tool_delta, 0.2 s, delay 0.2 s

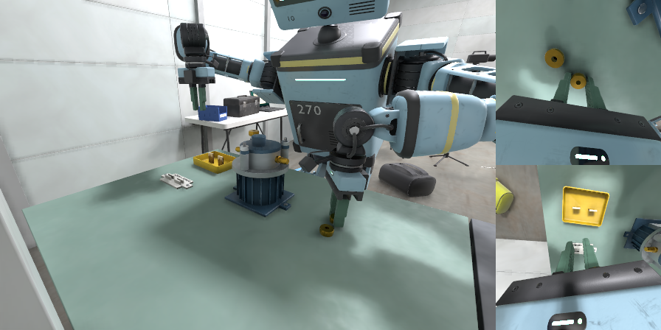R -165 90 780, 0 100 1, 92 0 -39, 18. L 200 298 438, -1 100 0, 10 0 100, 28. Base. Camera 311, 0 36 93, 100 1 0

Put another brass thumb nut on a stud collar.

R500500500 L500500487500500500493 B500500500
